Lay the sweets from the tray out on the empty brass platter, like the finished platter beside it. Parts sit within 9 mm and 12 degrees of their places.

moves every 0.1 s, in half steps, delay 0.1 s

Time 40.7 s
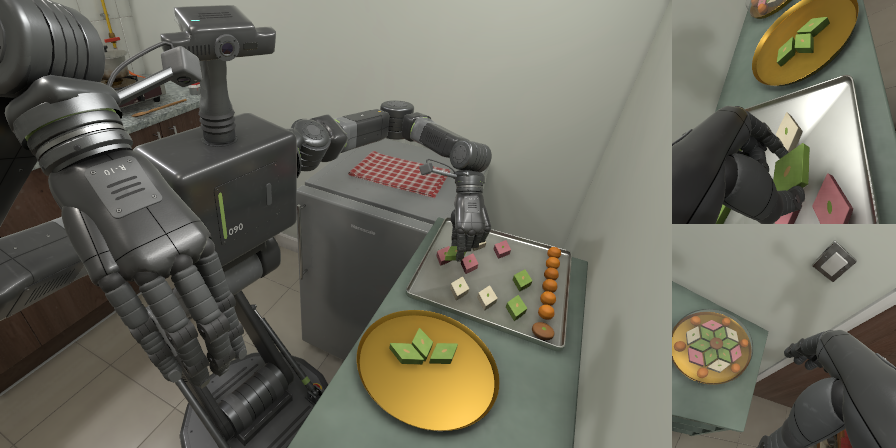C535 R465563309500600500576500435096t515488623i521606624m504606625r487607622l472604602e396573315 L569647436500600500508500600019t515477624i515430626m507456566r490459559l478459553e541603529

L472498401500538500500e555534400
L474498402500538500500e548528396
L472500401500538500500
L471498402498538499500
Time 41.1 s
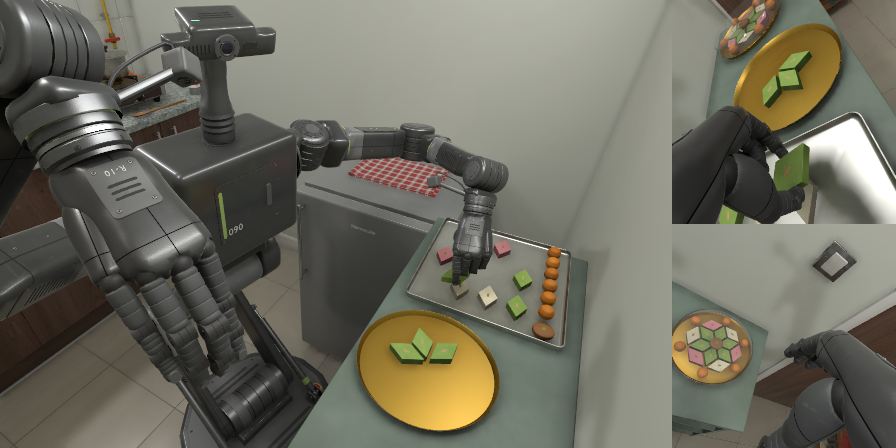C535 R465563309500600500576500435096t515488623i521606624m504606625r487607622l472604602e396573315 L564647416500600501534500594019t515477624i515430626m507456566r490459559l478459553e553611509

L471498402498538499500
L471498402498538499500
L471498402500538500500
L472498401500538500500
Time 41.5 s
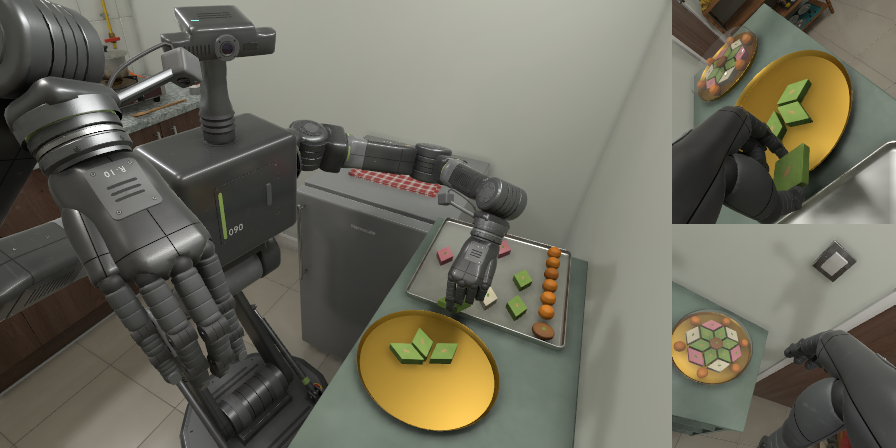C535 R465563309500600500576500435096t515488623i521606624m504606625r487607622l472604602e396573315 L558647395500600500558500581019t515477624i515430626m507456566r490459559l478459553e558615486

L474498402500538500500t499493499r500499500e494490374
L473498403498538499500
L473500411498536499500
L478510427498530499500
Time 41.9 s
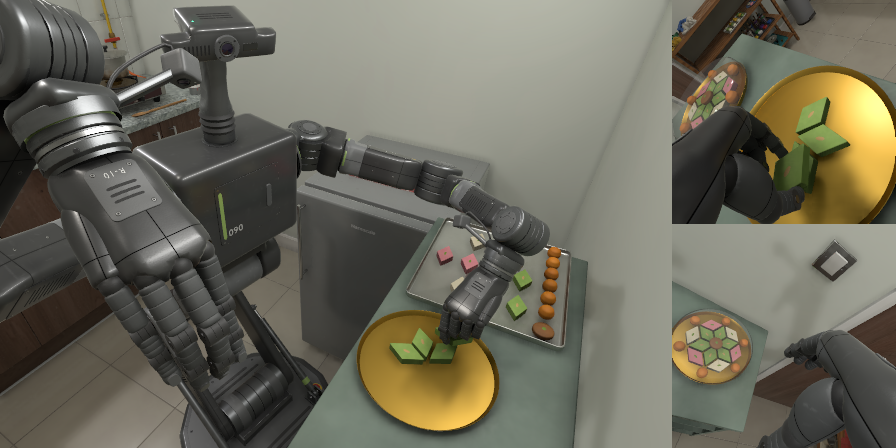C535 R465563309500600500576500435096t515488623i521606624m504606625r487607622l472604602e396573315 L553648375500600500578500562019t514477624i515430626m507456566r490459559l478459553e557614460

L486512453498520499500
L493506480
hold
L501498505
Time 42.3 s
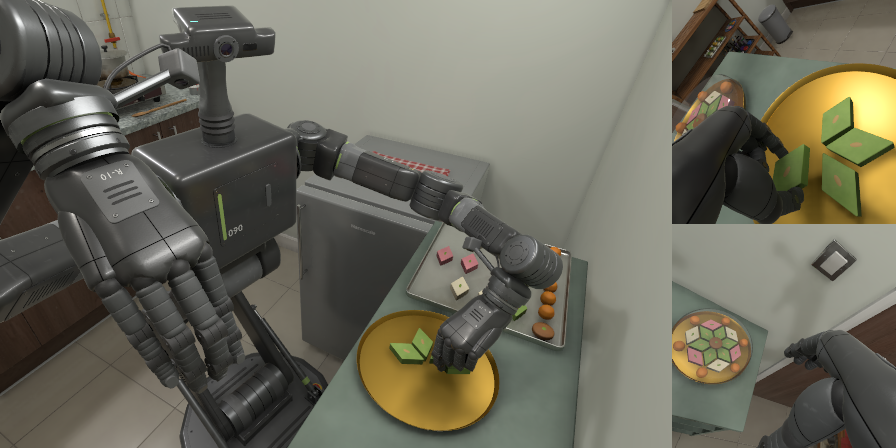C535 R465564308500600500576500435096t515488623i521606624m504606625r487607622l472604602e396573315 L549650363500600500587500550019t514477624i515430626m507456566r490458559l478459553e553613445

hold
hold
Lt501492499
L500498504
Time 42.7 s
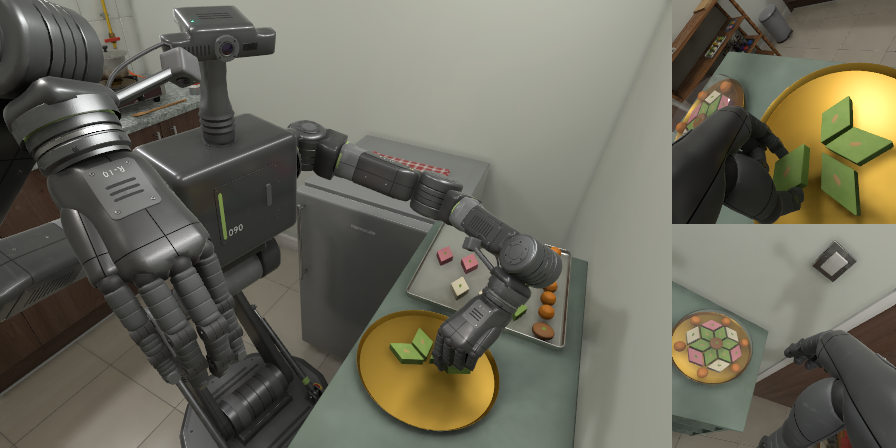C535 R465563309500600500576500435096t515488623i521606624m504606625r487607622l472604602e396573315 L549650363500600500587500550019t514477624i515430626m507456566r490458559l478459553e553614445

hold
L500496507
L500496504
hold
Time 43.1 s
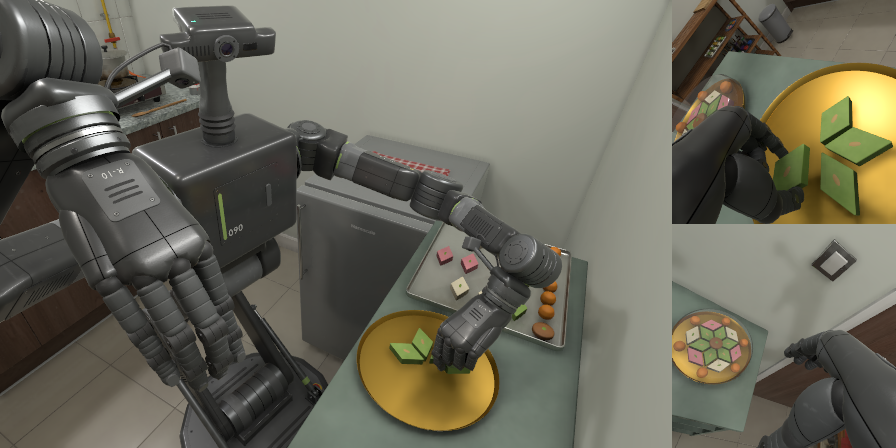C535 R465563309500600500576500435096t515488623i521606624m504606625r487607622l472604602e396573315 L549650364500600500587500550019t514477625i515430626m507456566r490458559l478459553e553614446

hold
L501518503503498499500
L501536503
L501540503500498500500
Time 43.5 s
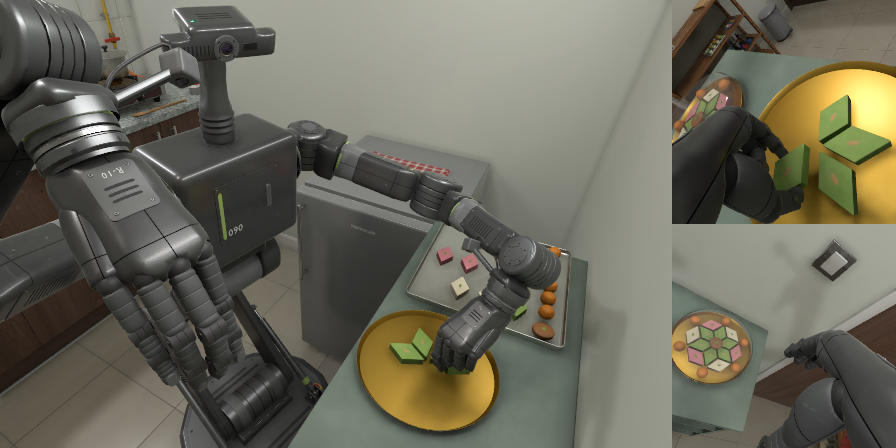C535 R465563309500600500576500435096t515488623i521606624m504606625r487607622l472604602e396573315 L550652364500600501586499551019t514477625i515430626m507456566r490458559l478459553e553614446

L501528503t501494499i501506499
L500516504t500498500i500502500
Lt500501500i500499500
L501500503t500501500i500499500
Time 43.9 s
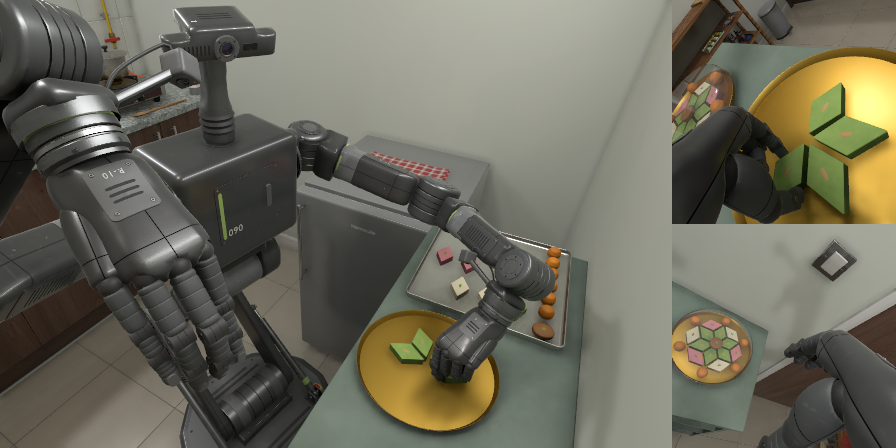C535 R465563309500600500576500435096t515488623i521606624m504606625r487607622l472604602e396573315 L550658364500600500586500551020t514478625i514429626m507456566r490458559l478459553e552617446

Lt500502500i500498500
Lt500502500i500498500
Lt500505500i500494500m500500501r500500501l500500501
Li500496500m500500504r500501503
Lt501503500m500500506r500501505l500500502
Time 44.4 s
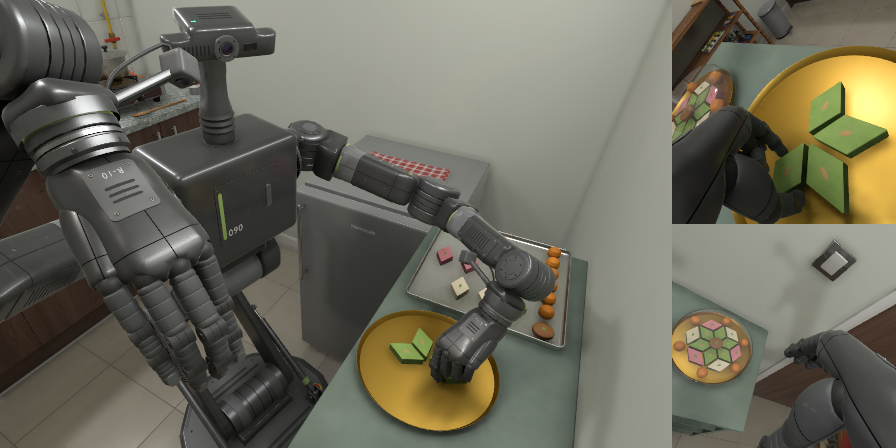C535 R465563309500600500576500435096t515488623i521606624m504606625r487607622l472604602e396573315 L550658364500600500586500551026t514481625i514425626m507456566r490458560l478459554e552618446

Lm500500506r500501505
L498488503t501500500r500501503l500500502
L498472503m500500502r500500502
L501458505500496500500l500500502
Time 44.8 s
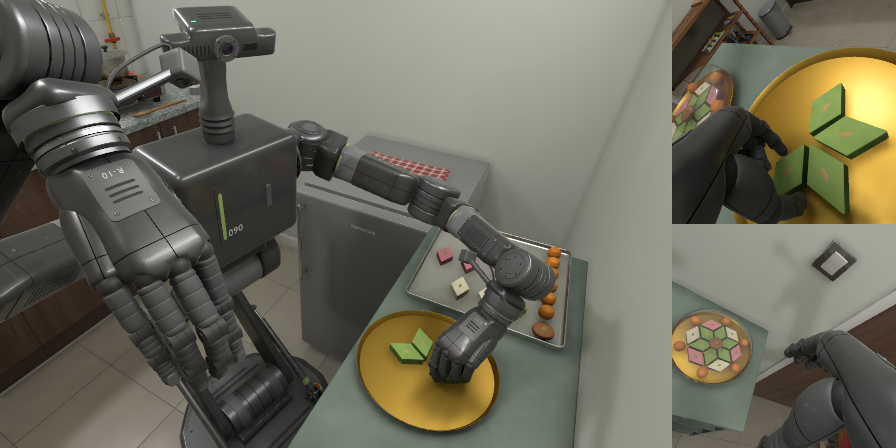C535 R465563309500600500576500435096t515488623i521606624m504606625r487607622l472604602e396573315 L550656364500600500586500551028t515483625i514423626m507456573r491460565l478459556e552617446

L507450508500488500500m499500501e511474513
L517456519500478500500l501502503
L528472535500468500500
L541488549500462500500
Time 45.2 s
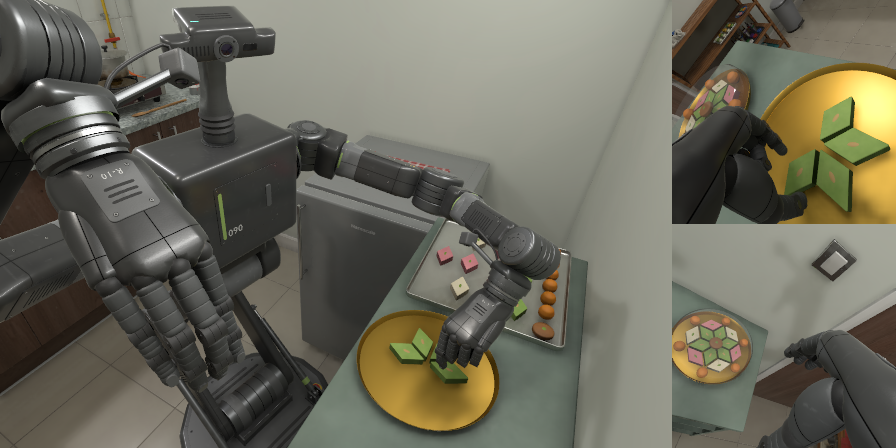C535 R465563309500600500576500435096t515488623i521606624m504606625r487607622l472604602e396573315 L552648366500600501580499560028t515483625i515423626m506456574r490460566l479460559e554613449

L549496556499460502500
L553496561499460502500
L555498562500460500500
L553498561500460500500e509494577
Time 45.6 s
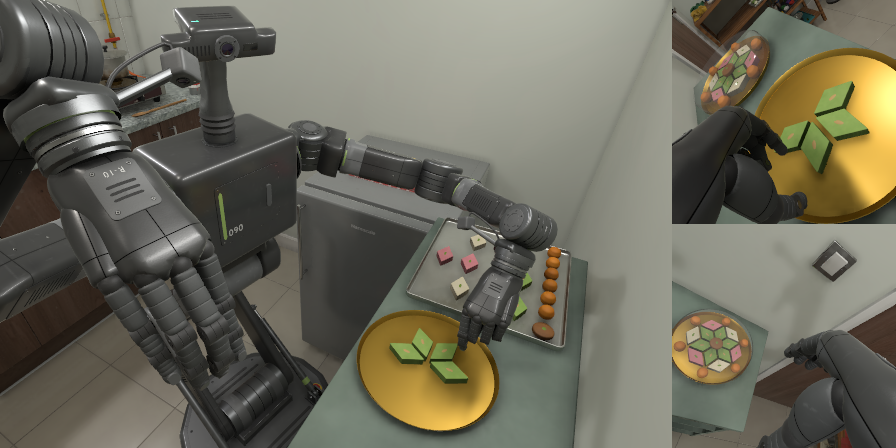C535 R465563309500600500576500435096t515488623i521606624m504606625r487607622l472604602e396573315 L562647377500600501560500580028t515483625i515423626m506456574r491460566l479461559e558614464

L553498561500460500500
L553498561500460500500
L553498561500460500500
L553500561500460500500
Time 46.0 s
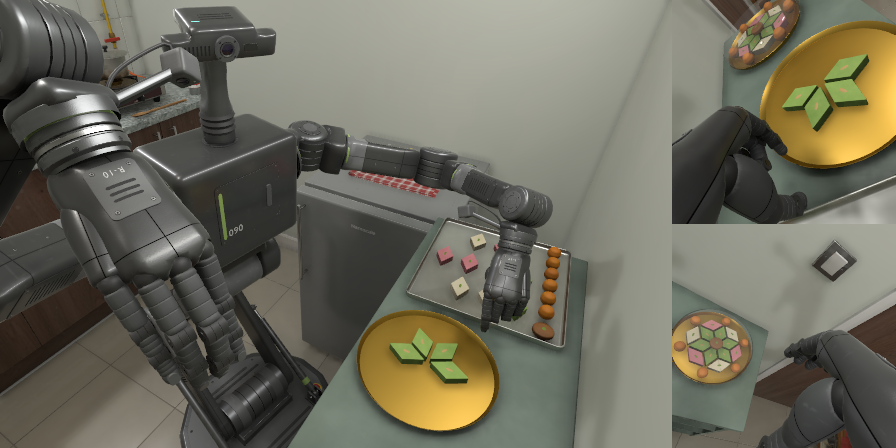C535 R465563309500600500576500435096t515488623i521606624m504606625r487607622l472604602e396574315 L573647389500600501535500594028t515483625i515423626m506456574r491460566l479461559e559613480

L554498559500460500500
L554498559500460500500
L553498561500460500500
L551498560501462498500e488488553
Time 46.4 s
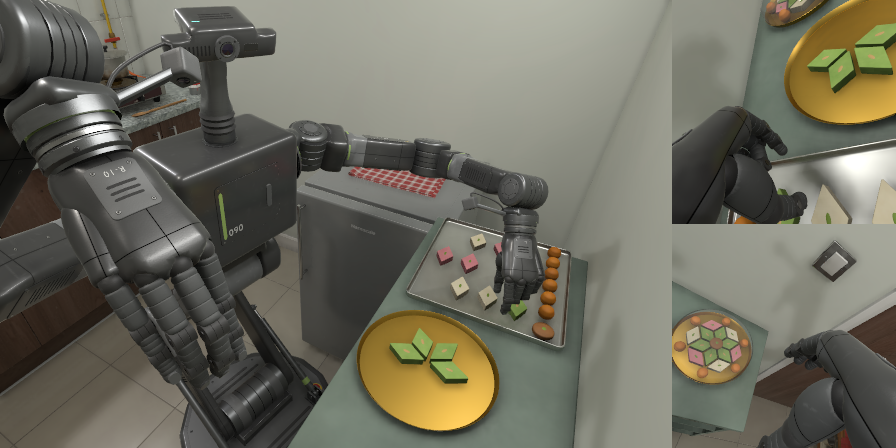C535 R465563309500600500576500435096t515488623i521606624m504606625r487607622l472604602e396574315 L584647401499600500507500600028t515483625i515423626m506456574r491460566l479461559e558613492

L553498561501460498500e488486549
L553498561500460500500e487486546
L553498561500460500500
L551498560498460499500
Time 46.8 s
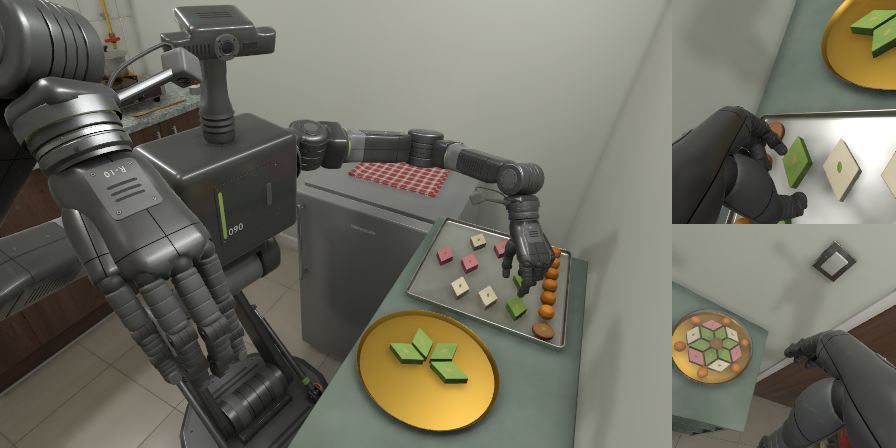C535 R465563309500600500576500435096t515488623i521606624m504606625r487607622l472604602e396573315 L595647413499600500479500598028t515483625i515423626m506456574r491460566l479461559e555610503

L551498560501460498500
L548498553501464498500
L539496544501470498500
L526498531500480500500
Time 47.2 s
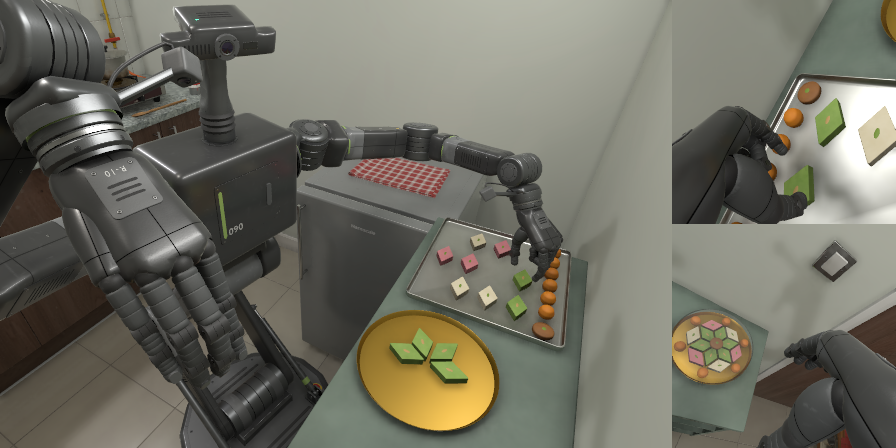C535 R465563309500600500576500435096t515488623i521606624m504606625r487607622l472604602e396573315 L606647425500600500454500589028t515483625i515423626m506456574r491460566l479461559e553609509

L512498516500490500500
L502498504
hold
hold
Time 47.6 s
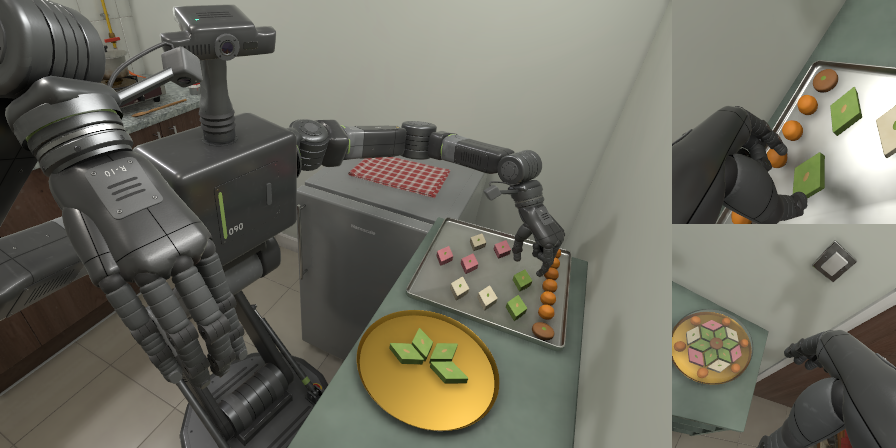C535 R465563309500600500576500435096t515488623i521606624m504606625r487607622l472604602e396573315 L608647427500600500448500585028t515483625i515423626m506456574r491460566l479461559e552608511

hold
hold
L497496498
hold
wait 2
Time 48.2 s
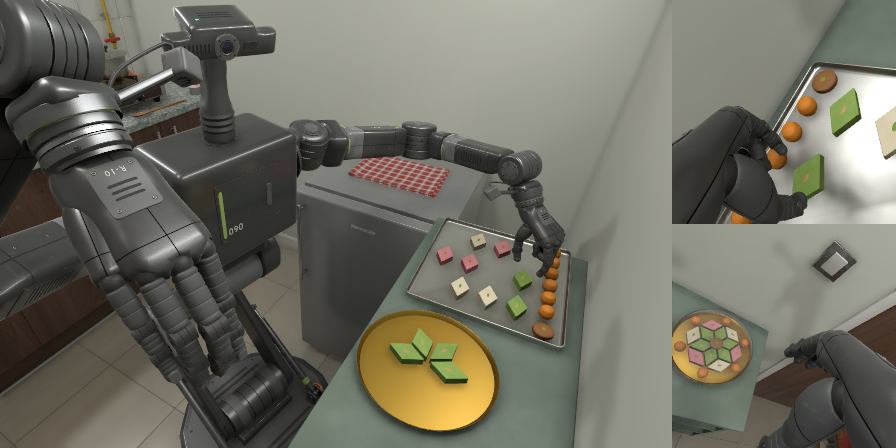C535 R465563309500600500576500435096t515488623i521606624m504606625r487607622l472604602e396573315 L608647427500600500448500586028t515483625i515423626m506456574r491460566l479461559e552608511

L496520502
L495542504
L497548505
L499538502t500496500i500505500
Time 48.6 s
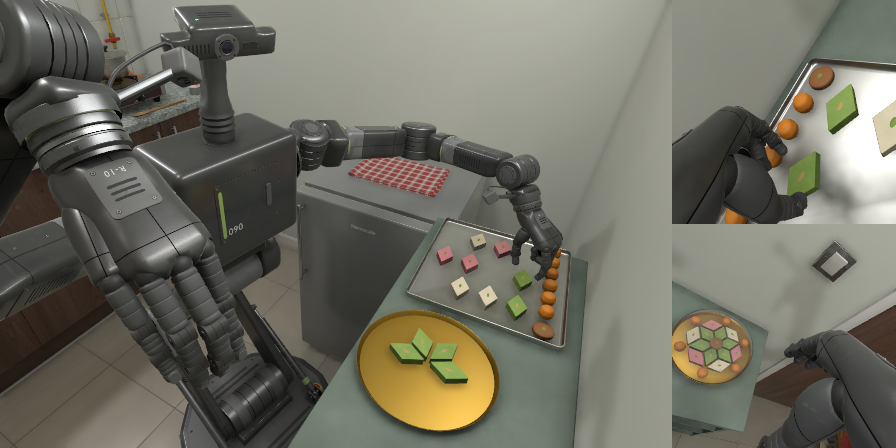C535 R465563309500600500576500435096t515488623i521606624m504606625r487607622l472604602e396573315 L608651427500600500448500586028t515483625i515423626m506456574r491460566l479461559e552610512

L498524499t500494500i500507500
L498512499i500507500
Lt500495500i500508500
Lt500499500i500505500
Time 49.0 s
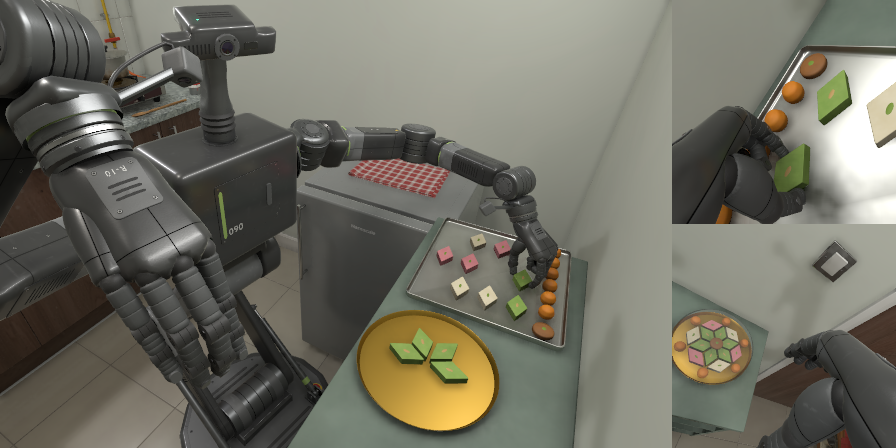C535 R465563309500600500576500435096t515488623i521606624m504606625r487607622l472604602e396573315 L608657427500600500448500586021t515479625i515428626m506456574r491460566l479461559e551611512

Lt500496499i501507498l500500499
Lt500493499i501507498m500500497r500500497l500500498
Lt500491498i501508498l500500497
L497488501
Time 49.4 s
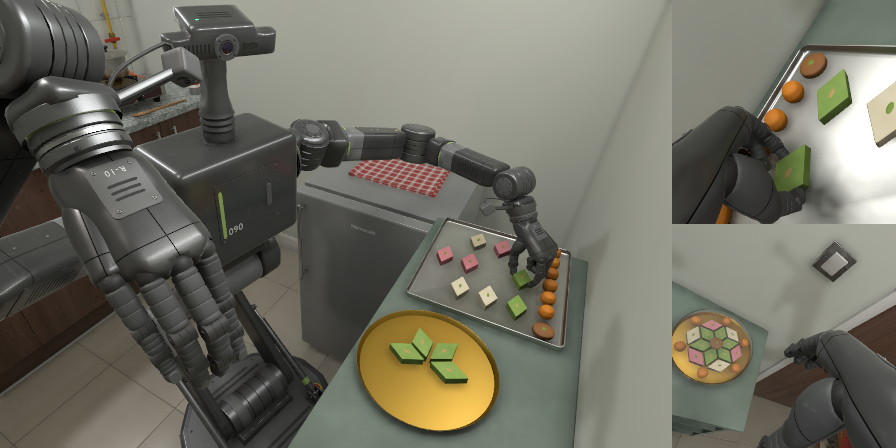C535 R465563309500600500576500435096t515488623i521606624m504606625r487607622l472604602e396573315 L608657427500600500448500586020t515479625i515431626m506456572r491460564l479461558e551611512

L497472501m500500497r499500497l501500497
L495456497t501492499m501500497l501499498
L489450491500496500500
L475456476500492500500m500500497r500499498l500499499
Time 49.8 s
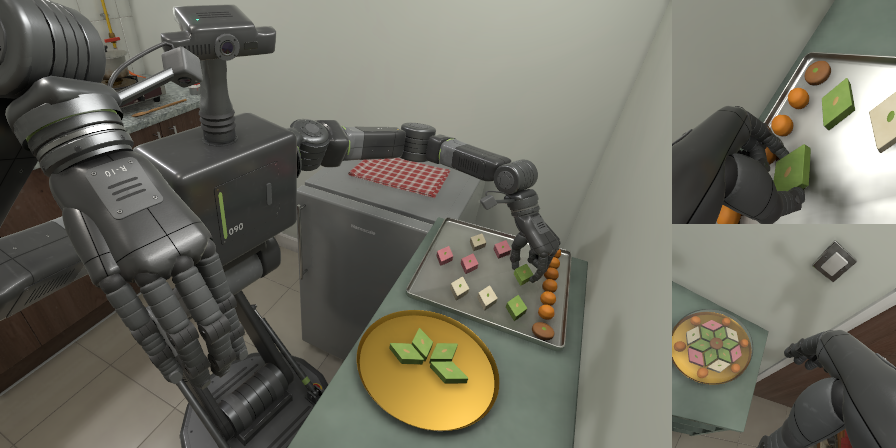C535 R465563309500600500576500435096t515488623i521606624m504606625r487607622l472604602e396573315 L607652427500600500448500585019t515478625i515431626m506456569r490460561l479461555e552610512

L457470459500488500500e506490490
L441486443500486500500e509492484
L428494428501484498500
L422498423500484500500
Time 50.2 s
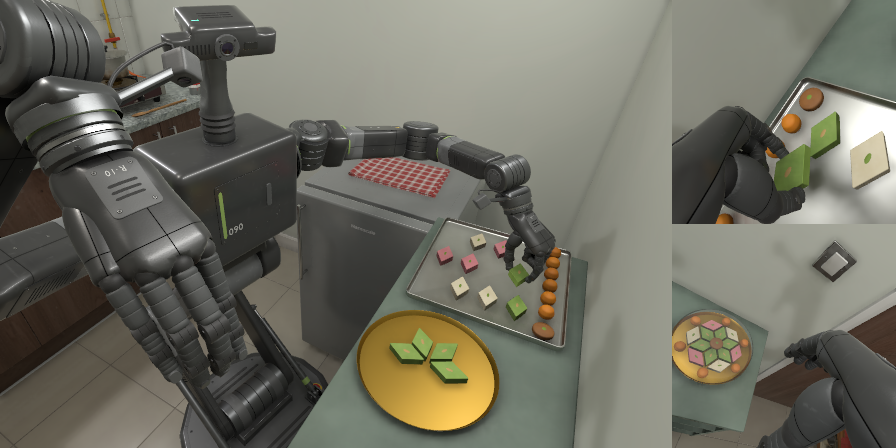C535 R465563309500600500576500435096t515488623i521606624m504606625r487607622l472604602e396573315 L598647418500600500441500580019t515478625i515431626m506456566r490459560l479460554e553608510

L422496420498484499500
L421498422500484500500
L421498422500484500500
L424498424500484500500
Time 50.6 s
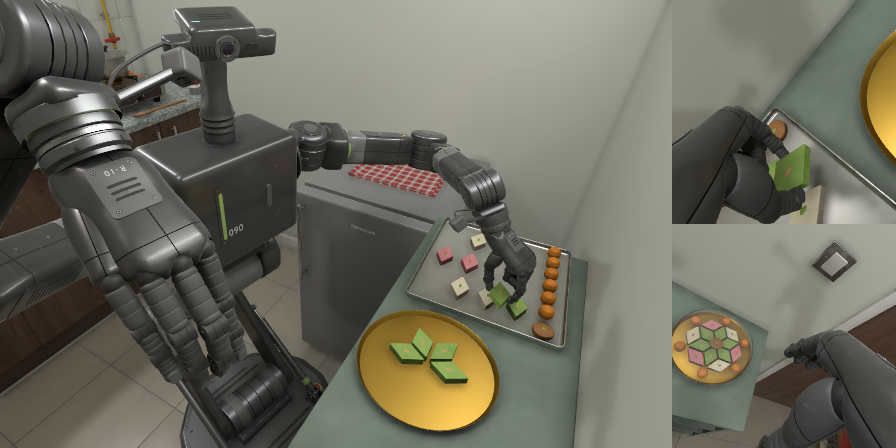C535 R465563309500600500576500435096t515488623i521606624m504606625r487607622l472604602e396573315 L582647402500600500432500573019t515478625i515431626m506456566r490459560l479460554e556610499

L422498423500486500500
L421498422500486500500e508506406
L421498422500484500500e504504401
L421498424498484499500e497504397
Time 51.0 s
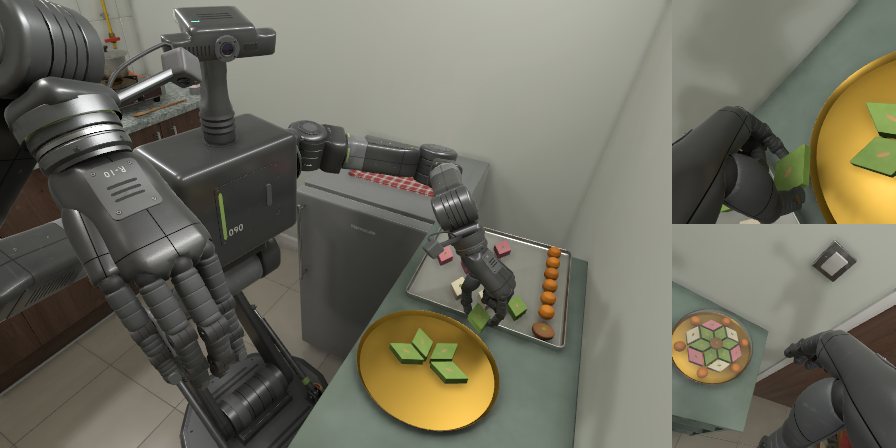C535 R465563309500600500576500435096t515488623i521606624m504606625r487607622l472604602e396573315 L567647386500600500425500566019t515478625i515431626m506456566r490459560l479460554e559613482

L421498424500484500500e491504396
L421498424500484500500
L422498423500484500500
L429504431498486499500
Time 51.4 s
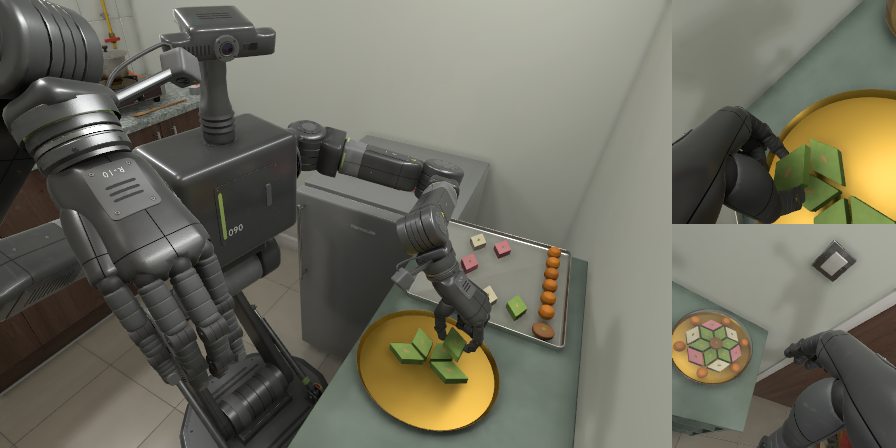C535 R465563309500600500576500435096t515488623i521606624m504606625r487607622l472604602e396573315 L551647370501600500417500557019t515478625i515431626m506456566r490459560l479460554e557613460

L441510443500490500500
L459514463500494500500
L481506485
L496500500497498501500
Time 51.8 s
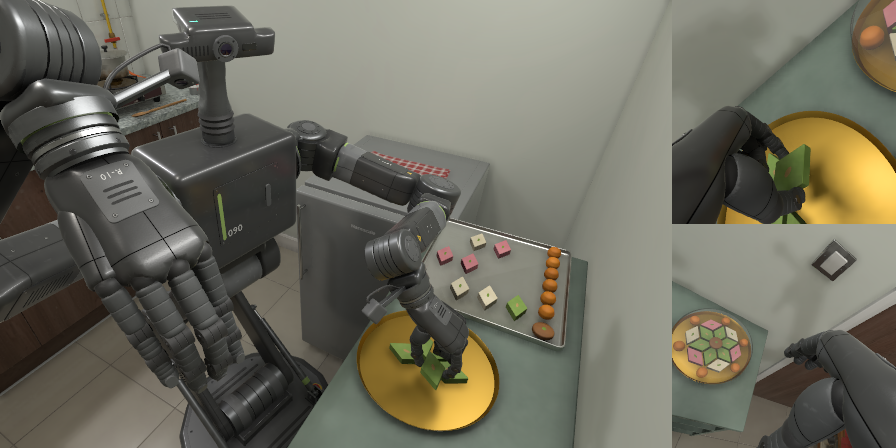C535 R465564308500600500576500435096t515488623i521606624m504606625r487607622l472604602e396573315 L540649358501600500414501551019t515478625i515431626m506456566r490459560l479460554e551615443

hold
hold
hold
hold
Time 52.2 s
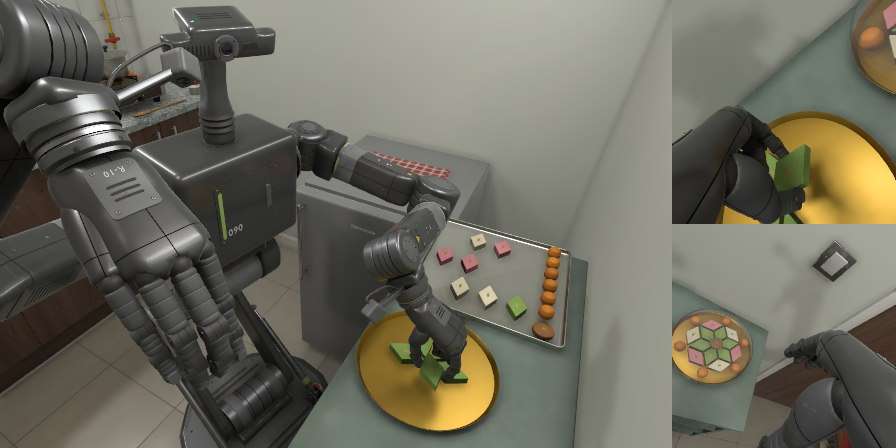C535 R465563309500600500576500435096t515488623i521606624m504606625r487607622l472604602e396573315 L540649359500600499414501550019t515478625i515431626m506456566r490459560l479460554e551616443

L501498503
L501498505
hold
hold
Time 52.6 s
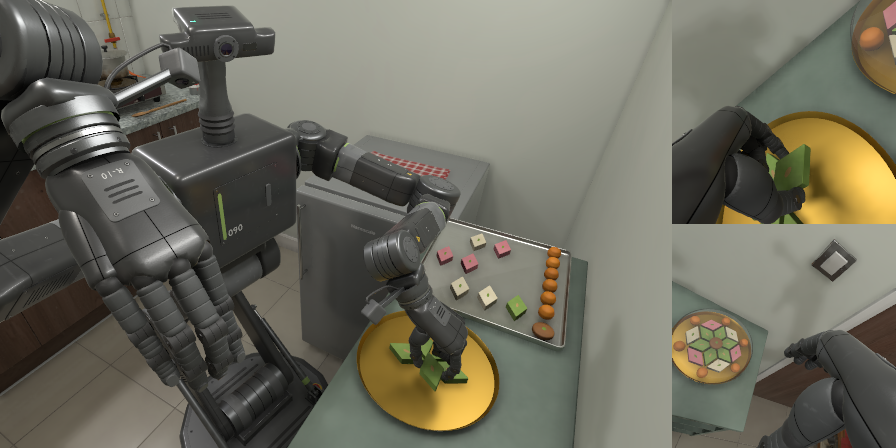C535 R465563309500600500576500435096t515488623i521606624m504606625r487607622l472604602e396573315 L540649359500600499414501550019t515478625i515431626m506456566r490459560l479460554e551616443

L501498503
hold
L501502503
L503518502502500501500
L507536500e497510501
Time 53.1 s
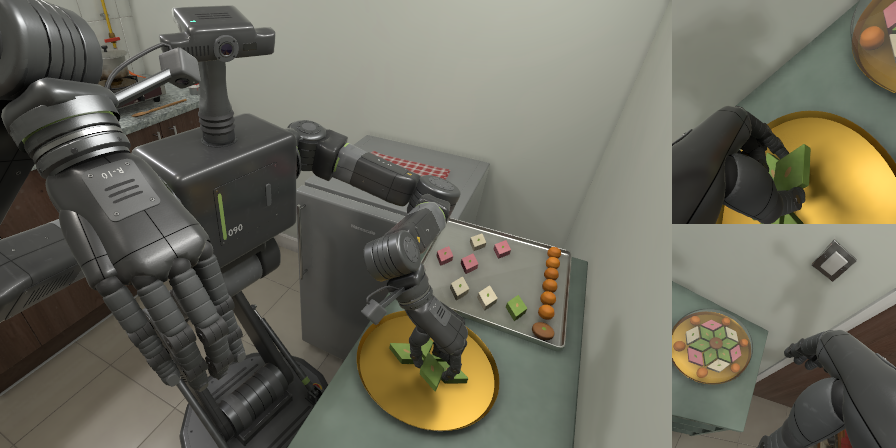C535 R465563309500600500576500435096t515488623i521606624m504606625r487607622l472604602e396573315 L540650359500600500414501550019t515478625i515431626m506456566r490459560l479460554e551616443

L504538500
L502526501t501494499i501506499l500499499
L501514503t500498500i500502500l500500499
L499506502t500501500i500499500l500500501
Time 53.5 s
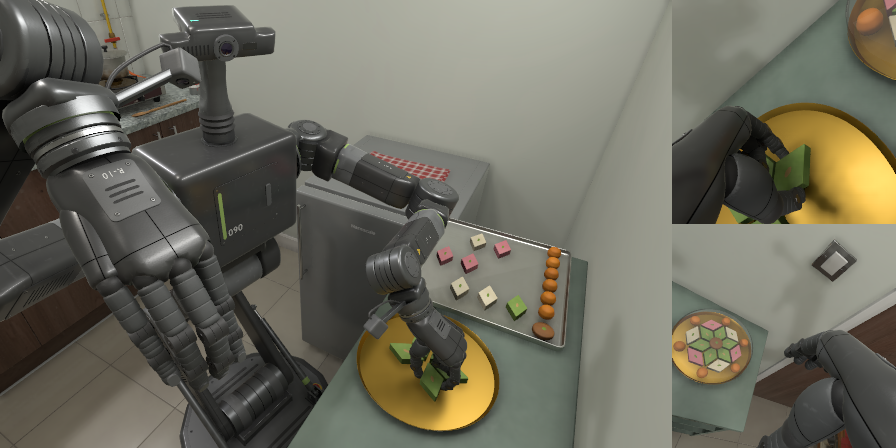C535 R465563309500600500576500435096t515488623i521606624m504606625r487607622l472604602e396573315 L541657358500600500414500550020t515478625i515431626m506456566r490459560l479459554e551618444

Lt500501500i500499500l500501501
L498500503t500502500i500498500
Lt500503500i500498500
Lt500505500i500494500m500500501r500500501l501500501
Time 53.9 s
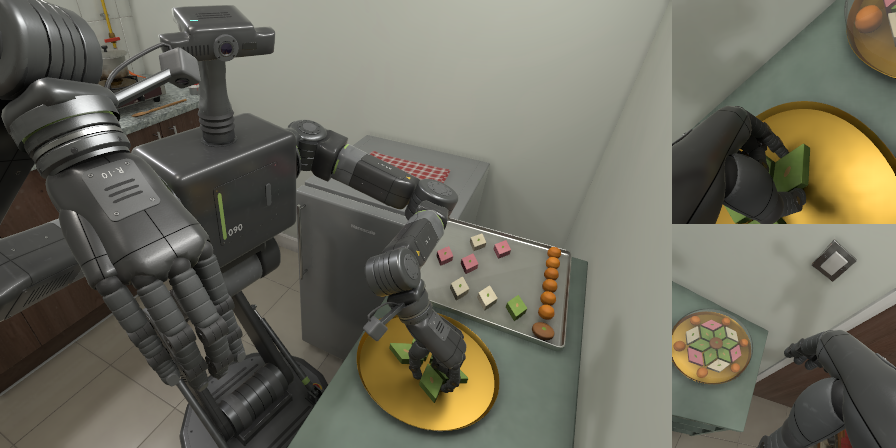C535 R465563309500600500576500435096t515488623i521606624m504606625r487607622l472604602e396573315 L541658358500600500414500550022t515480625i515428626m506456566r490459559l478460554e551619444

Lt500503500m500500504r500500502l501500502
Lm500500506r500500503l500500503
Li500499500m500500506r500499503
L501488503r500500502l500500502
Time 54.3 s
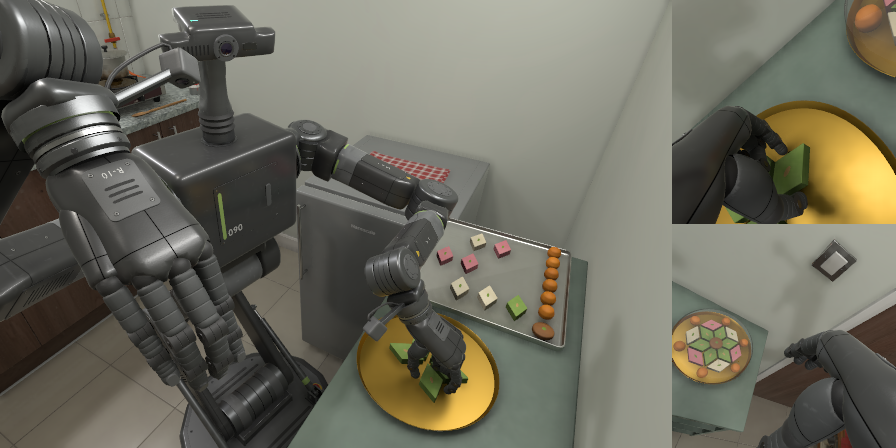C535 R465563309500600500576500435096t515488623i521606624m504606625r487607622l472604602e396573315 L541658358500600500414500550029t515483625i515423626m506456571r490459562l478460557e551619444

L501472503i500501499m500500502r500500502
L504456505500502500500l501500501
L510450510500504500500m500500501r500500502l501500501
L525456524500508500500
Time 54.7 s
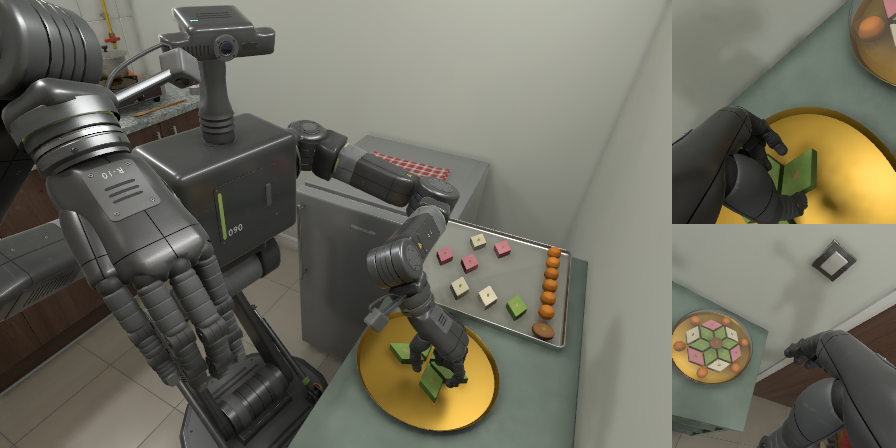C535 R465563309500600500576500435096t515488623i521606624m504606625r487607622l472604602e396573315 L542652359500600500414500551028t515483625i515424625m506456574r490459564l479460558e551617444

L541472540500514500500r500501501l500500501
L562486557500516500500r500501501e529488577
L575494566500518500500e529490593
L582496570500518500500e524494599
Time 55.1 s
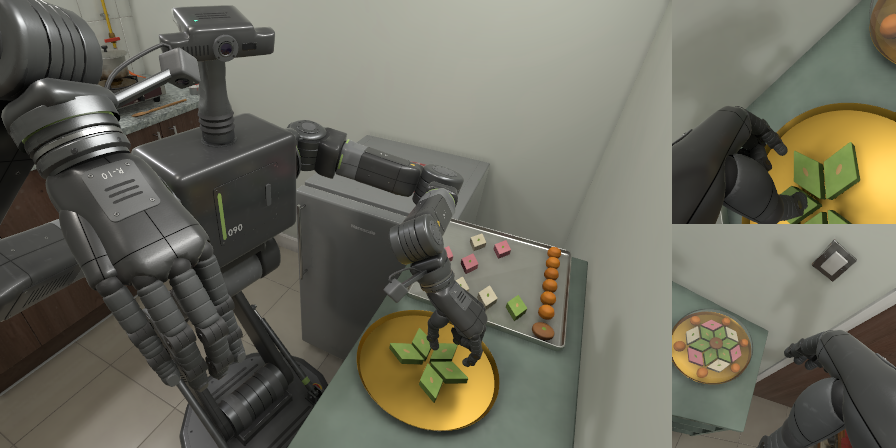C535 R465563309500600500576500435096t515488623i521606624m504606625r487607622l472604602e396573315 L551647367500600501419500559028t515483625i515424625m506456574r490460566l479461559e555614453

L581498572499518502500e515498601
L581498572499516502500e508498597
L581498572500516500500e504494590
L582498573500516500500e499492585
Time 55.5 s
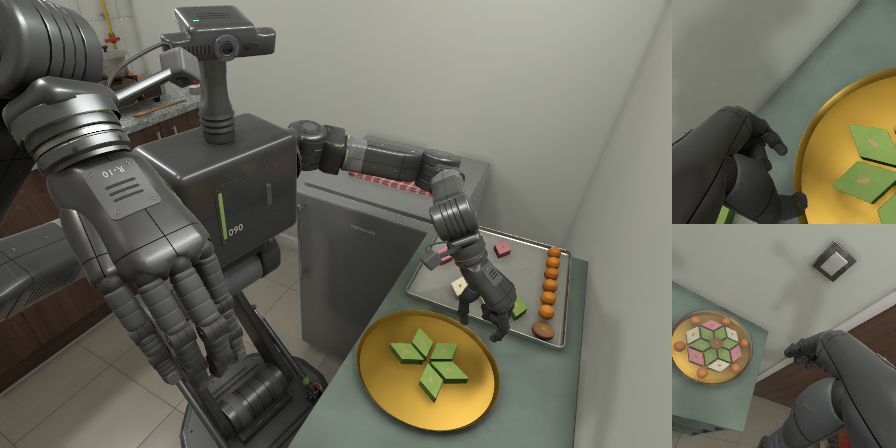C535 R465563309500600500576500435096t515488623i521606624m504606625r487607622l472604602e396573315 L568647381500600500427499568028t515483625i515424625m506456574r490460566l479461559e559613474

L582498570500516500500e496490579
L582498573500516500500
L581498572498518499500
L575498566498516499500
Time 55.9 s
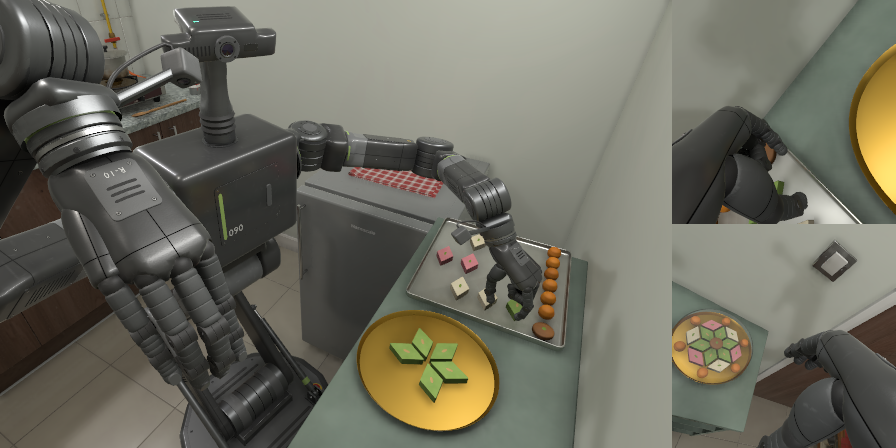C535 R465563309500600500576500435096t515488623i521606624m504606625r487607622l472604602e396574315 L585647396500600501436499576028t515483625i515424625m506456574r490460566l479461559e558611490

L563498555500512500500
L542496536500508500500
L518498517
hold
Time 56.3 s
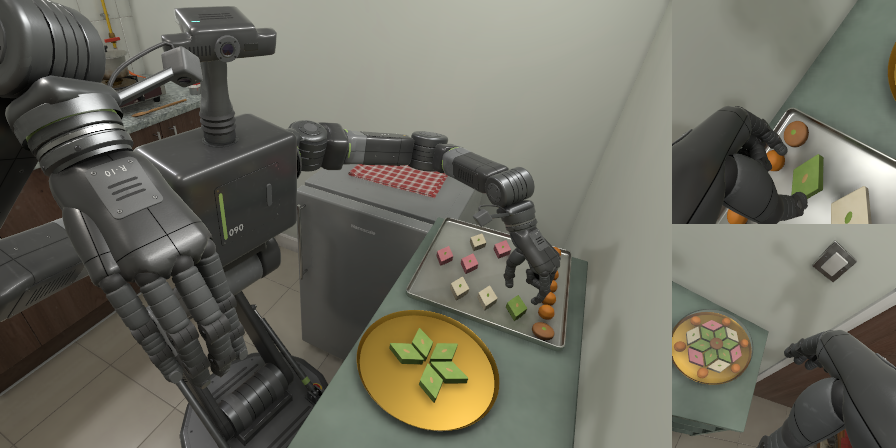C535 R465563309500600500576500435096t515488623i521606624m504606625r487607622l472604602e396574315 L597647405500600500442500581028t515483625i515424625m506456574r490460566l479461559e557611498

hold
hold
hold
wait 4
L496520500500502500500
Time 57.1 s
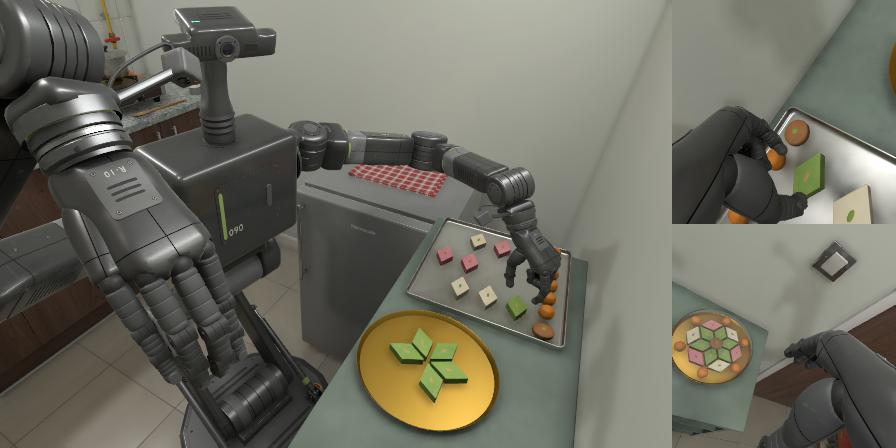C535 R465563309500600500576500435096t515488623i521606624m504606625r487607622l472604602e396574315 L597647405500600500442500581028t515483625i515424625m506456574r490460566l479461559e557611498

L495542501
L495550501
L499538502t500496499i500502500
L499524502t500494499i500504500
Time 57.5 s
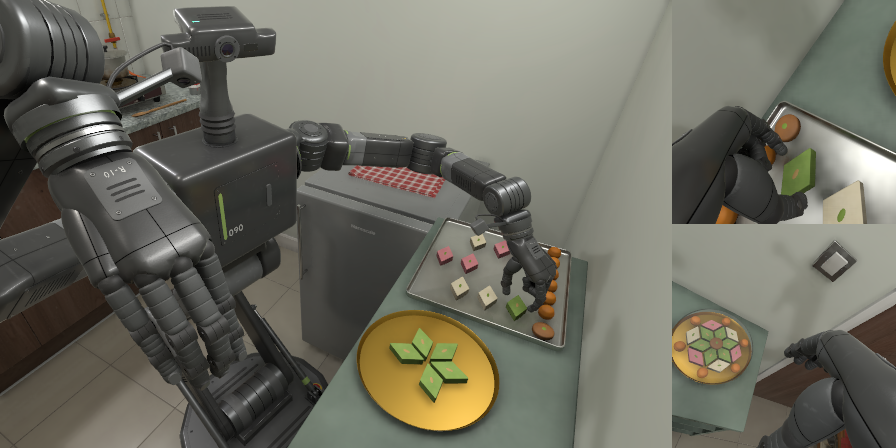C535 R465563309500600500576500435096t515488623i521606624m504606625r487607622l472604602e396574315 L596654405500600500443500582028t515483625i515424625m506456574r490460566l479461559e556613499

L499512502t500494500
Li500504500
Lt500497500i500504500
Lt500496500
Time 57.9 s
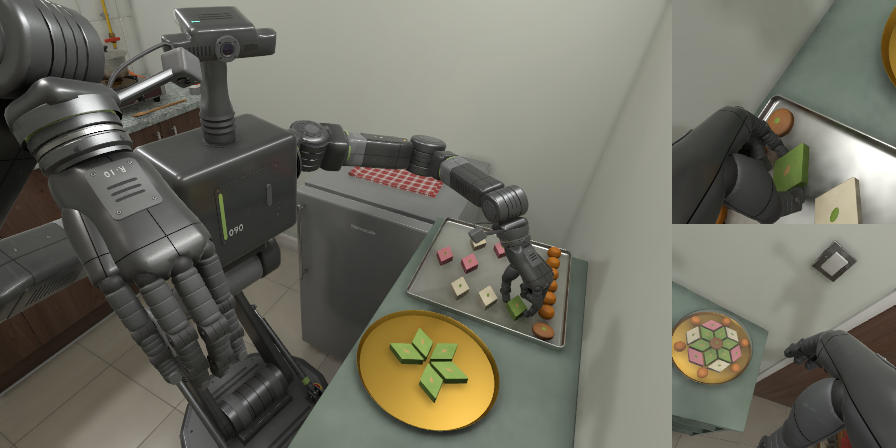C535 R465563309500600500576500435096t515488623i521606624m504606625r487607622l472604602e396574315 L596658405500600500443500582021t515478624i515427625m506456574r490460566l479461559e556614499

Lt500498499i500501500
Lt500494499i500504499m500500498r500500498l500500498
L497488501t500495499m500500497r500500497
L497472501t500494499i500506499m500500497l501500497
L494456499500504500500i501506499m500500497r500500497
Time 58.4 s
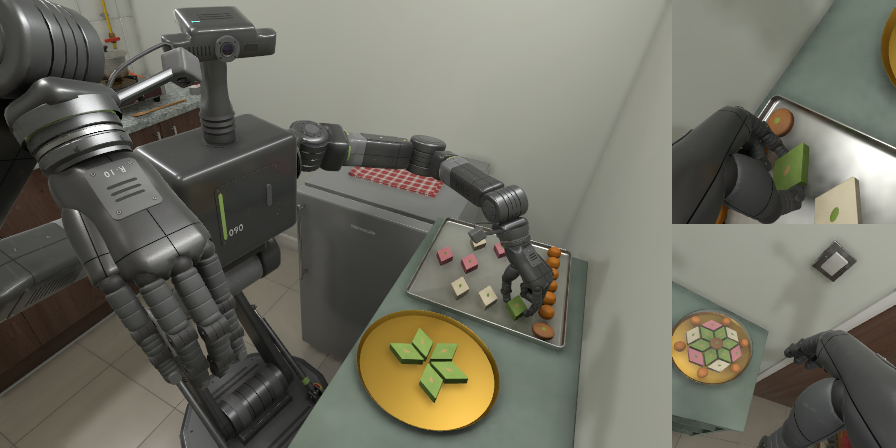C535 R465563309500600500576500435096t515488623i521606624m504606625r487607622l472604602e396574315 L596657405500600500443500582019t515476624i515428625m506456572r490460564l478460558e556614499

L488450493500508500500m500500497r500500497l501499498e505478496
L470456480500514500500m500500497l500500498
L447470465500520500500
L423486449500522500500m500499498r500499498l500499498
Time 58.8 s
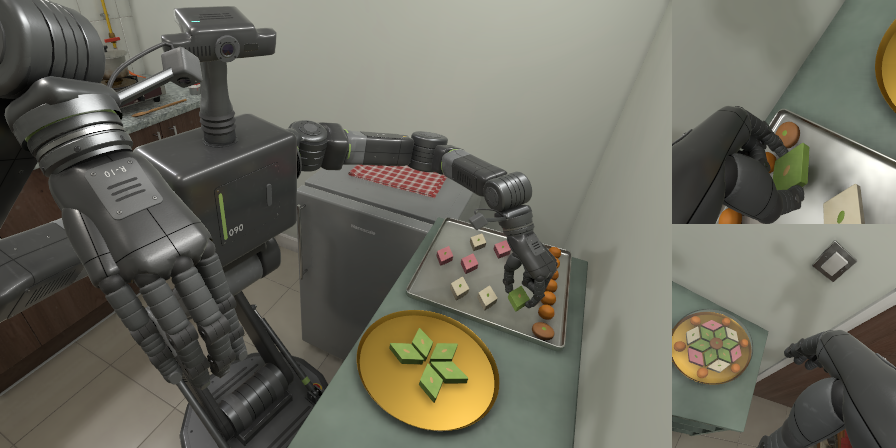C535 R465563309500600500576500435096t515488623i521606624m504606625r487607622l472604602e396573315 L593648403500600500447500585019t515476624i515429625m506456569r490460561l479460555e557611498

L409494438500524500500
L400498433500524500500
L400498433500524500500
L400498433498524499500e505504443
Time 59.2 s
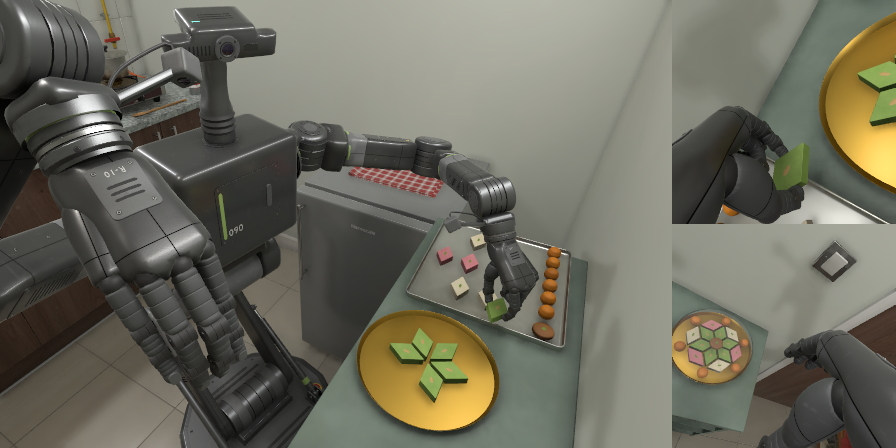C535 R465563309500600500576500435096t515488623i521606624m504606625r487607622l472604602e396574315 L576647391500600500462500592019t515476624i515429625m506455567r490459559l479459554e558612490

L400498433498524499500e504502438
L402498434500524500500e502504432
L399498435500526500500e499506426
L400498433500526500500e495506421
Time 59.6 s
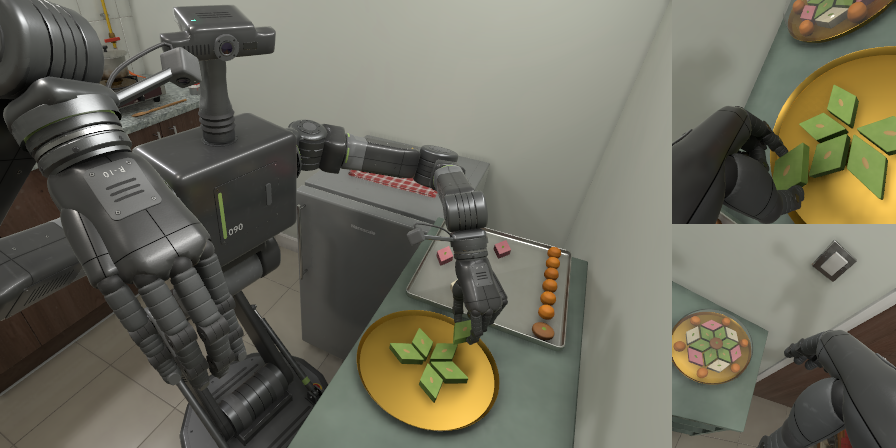C535 R465563309500600500576500435096t515488623i521606624m504606625r487607622l472604602e396573315 L556647377500600500478500598019t515476624i515429625m506455567r490459559l479459554e559613478

L400498433500524500500e491504419
L411502439499522502500
L425510450497518501500
L449514468497512501500
